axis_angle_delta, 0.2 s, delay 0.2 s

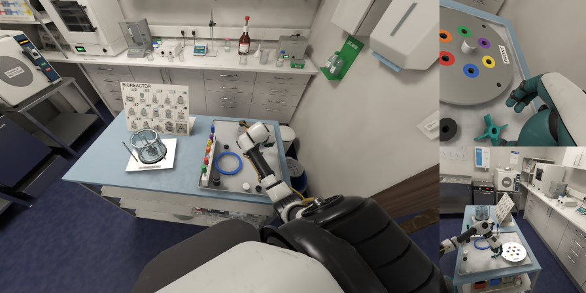R 432 -458 67, 0 0 -100, 31 -95 0, 45, tips 15 17 125, 23 77 126, 6 77 126, -10 41 66, -21 39 59. Base. Head -25 50. Camera 61 -37 688, 58 -27 -77, -42 -91 0

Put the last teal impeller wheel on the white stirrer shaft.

position: 0.1 0.4 -2.3; rotation: 0.22 0.33 0.92 1.3; gripper: 4.5; thumb: 0.0 0.0 0.0; index: 0.0 0.0 0.0; middle: 0.0 0.0 0.0; ring: 0.0 0.0 0.0; little: 0.0 0.0 -0.1
base: 0.0 0.0 0.0
head: 0.1 0.0
